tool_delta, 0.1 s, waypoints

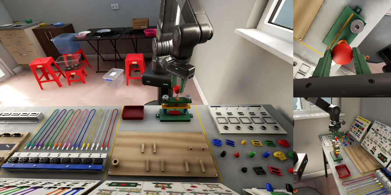R 126 360 489, 0 100 0, -62 0 78, 38. Base. Camera 1318, -3 64 76, 100 5 0

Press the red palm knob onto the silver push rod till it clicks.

R497501503499500501491 B500500500
